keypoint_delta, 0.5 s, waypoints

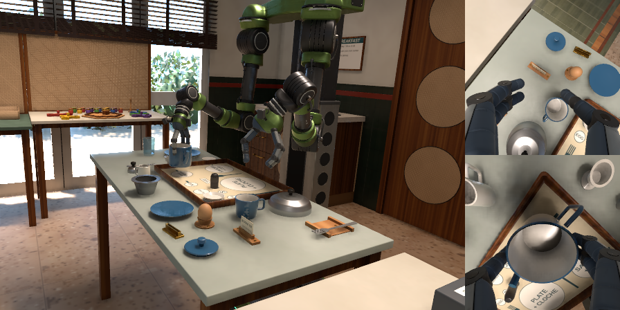R -209 333 1507, 0 100 1, 27 -1 96, 87, tips 0 -53 145, 12 51 147, -12 52 147. L 86 241 998, -21 90 -37, -87 0 50, 56, tips 0 37 145, 12 -36 146, -12 -36 146. Base. Camera 448, 1 23 97, 100 -5 0

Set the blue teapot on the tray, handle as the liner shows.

R513515491505500512494501484t500515500i500487500m500488500 L500500500496500502504500498t500500500i500500500m500500500 B500500500
